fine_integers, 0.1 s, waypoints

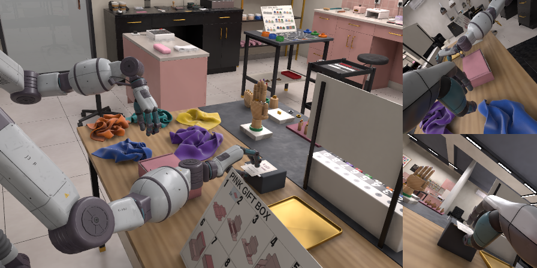R 874 -149 87, 78 -1 -63, 63 -1 78, 30, tips 21 33 153, 30 83 154, 6 84 155. L 609 204 141, 0 0 -100, -24 97 0, 32, tips 21 -32 153, 30 -84 154, 6 -84 154. Base. Camera 165 -1106 794, 42 79 -44, 89 -46 3
87445,-14907,8668,16968,16760,8045,2996,2150,3312,15349,2976,8342,15443,616,8353,15470,60943,20428,14086,-3845,31166,-25,3211,2116,-3166,15324,2969,-8392,15435,597,-8443,15425,0,0,0

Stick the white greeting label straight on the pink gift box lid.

87341,-14902,8726,17047,16728,8009,2995,2152,3455,15350,2976,8342,15440,617,8352,15466,60873,20408,14173,-4039,31207,51,3169,2151,-3187,15276,2966,-8415,15440,596,-8353,15329,-8,-8,-1
